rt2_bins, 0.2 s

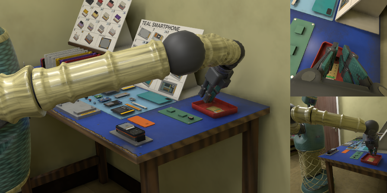R 874 106 51, -14 57 -81, 97 24 0, 14. Base. Camera 60 -1441 645, 32 89 -32, 93 -36 -6

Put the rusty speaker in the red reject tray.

0 128 130 119 129 129 128 234 128 128 128
